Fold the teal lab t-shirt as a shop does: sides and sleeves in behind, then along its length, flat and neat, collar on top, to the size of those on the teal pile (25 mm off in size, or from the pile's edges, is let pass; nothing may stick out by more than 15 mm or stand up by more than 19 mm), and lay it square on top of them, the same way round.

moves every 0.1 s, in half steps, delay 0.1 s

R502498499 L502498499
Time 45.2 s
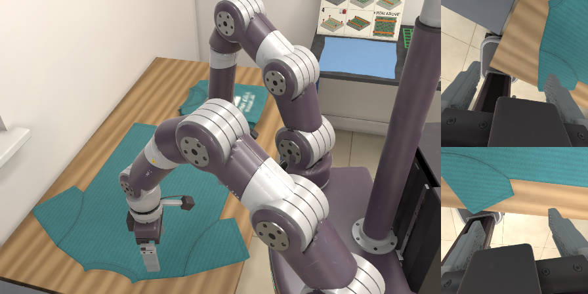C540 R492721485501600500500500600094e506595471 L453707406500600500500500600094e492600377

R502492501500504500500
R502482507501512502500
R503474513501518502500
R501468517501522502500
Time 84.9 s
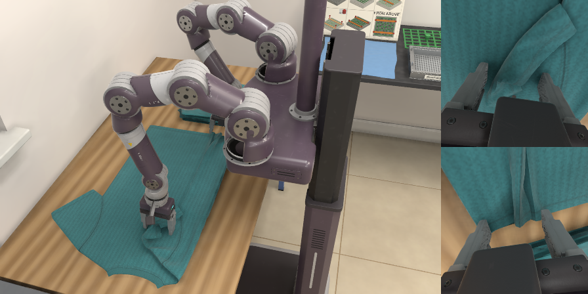C540 R490767584482598513406479527075e472649595 L440768472492600501595508471075e436642472

hold
L489500503
L475500508
L468498510
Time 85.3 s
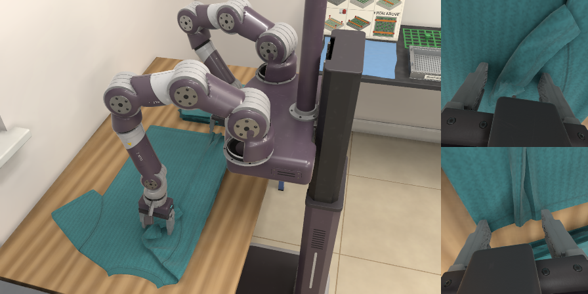C540 R490767584482598512406479528075e472649595 L437768473492600501595508471075e436642473

L466498511
L464498511
L462498510
L464498509
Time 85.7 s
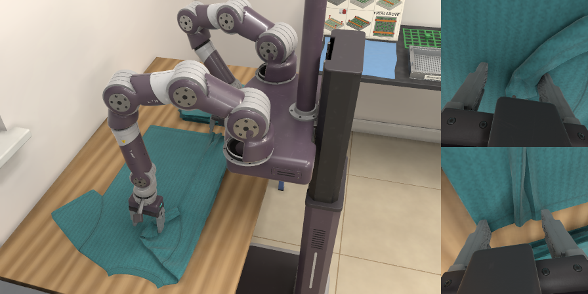C540 R490767584482598512406479528075e472649595 L430768475492600501595508471075e436641474

L466498509
L468498510499500502500
L475500508
L484498504
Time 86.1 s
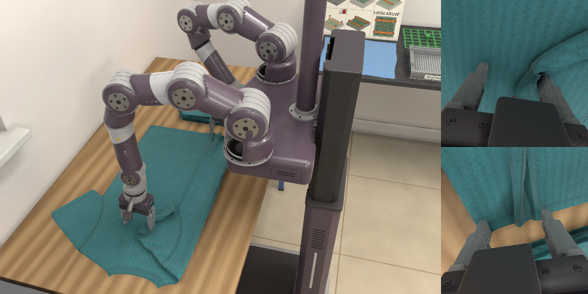C540 R490767584482598512406479528075e472649595 L422768477491600501595508471075e435642476

L496498501
R501498498
hold
hold
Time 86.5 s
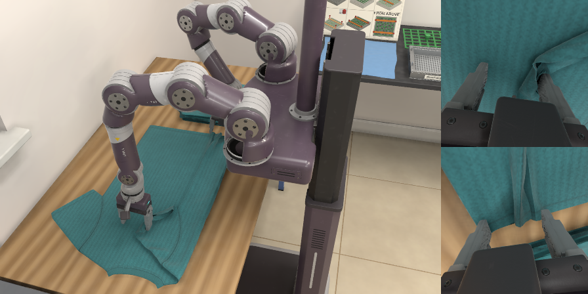C540 R490767584482598512406479528075e472649595 L421768477491600501595509471075e435642476

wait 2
L491498504
L479498507
L471498506
L469498508
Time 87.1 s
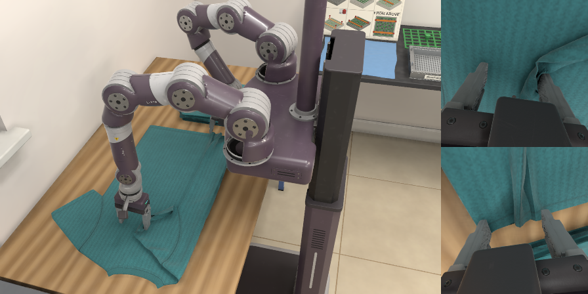C540 R490767584482598512406479528075e472649595 L418768479491600501595509471075e434643476

L467498507
L469498508500502500500
L471498508
L471498508
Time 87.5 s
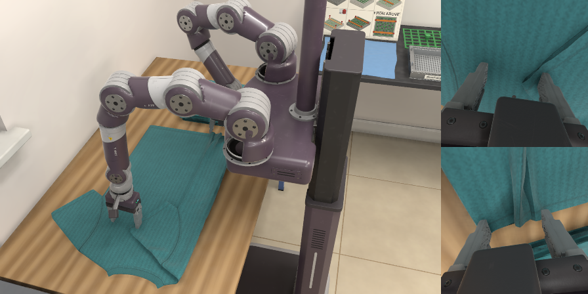C540 R490767584482598512406479528075e472649595 L411768480492600502595508471075e433644477

L471498506
L476498506
L484498504
L496498501
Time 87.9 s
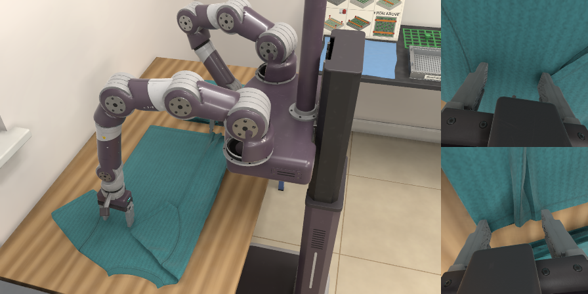C540 R490767584482598512406479528075e472649595 L405768482492600501595508471075e432645477

hold
hold
R502504501
R500508500
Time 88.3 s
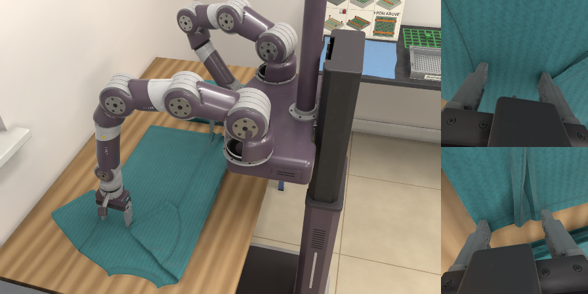C540 R490767584482598512406479528075e472649595 L404768482491600501595509471075e432645477

R500510500
R499510502501500502500
hold
hold
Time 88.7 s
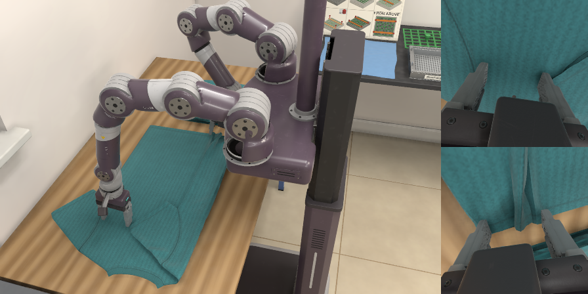C540 R490769584481597513406478527075e472651595 L404768482491600501595509471075e432645477

hold
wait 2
R501500498
hold
hold
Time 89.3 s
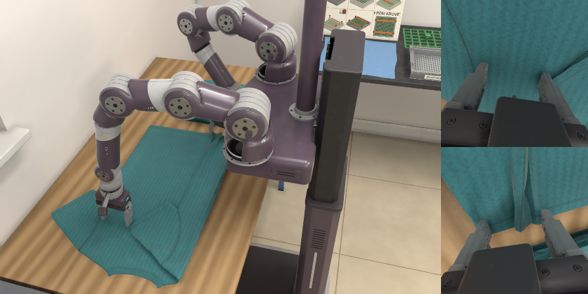C540 R490769584481597513406478527075e472651595 L404768482491600501595509471075e432645477

R502500501
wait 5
R500502500
hold
hold
R502500499
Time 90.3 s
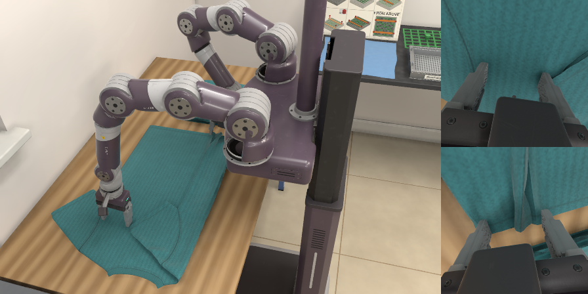C540 R490769584481597513406478527075e472651595 L404768482491600501595509471075e432645477

R504500499
R507502498
R509502498
R511500497
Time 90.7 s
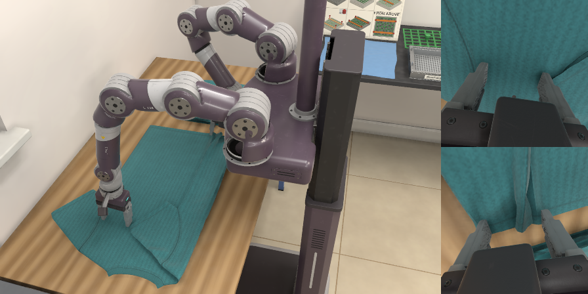C540 R491769584481597513406478527075e472652595 L404768482491600501595509471075e432645477

R511502497
R509502496
R509502496
R509502498
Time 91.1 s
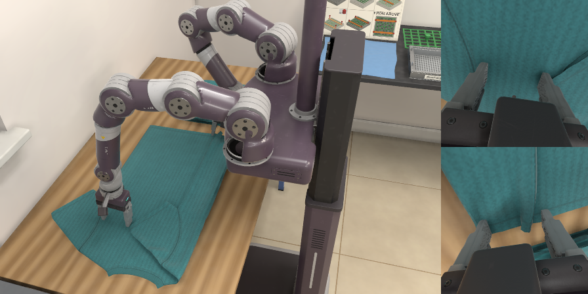C540 R492769584481597513406478528075e473653596 L404768482491600501595509471075e432645477

R509502498
hold
R502502499500498500500
hold
